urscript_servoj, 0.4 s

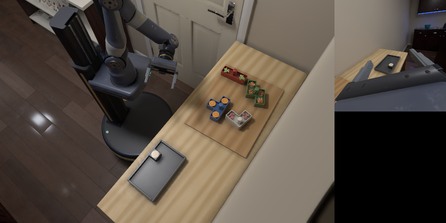R joints -20 18 121 -80 92 -53, 363 -124 263, 18 -98 -8, -96 -19 22, 108. Torso joints 504. Base. Camera 713 -660 1175, -26 41 -88, 92 38 -9
servoj([-0.3430, 0.3075, 2.1189, -1.3956, 1.6135, -0.9296])
rq_move(6)
set_torso([0.504])
set_base([0.000, 0.000, 0.0000])

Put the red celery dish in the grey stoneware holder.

servoj([-0.4662, 0.4034, 1.9518, -1.2817, 1.5946, -0.9561])
rq_move(140)
set_base([0.000, 0.000, 0.0001])
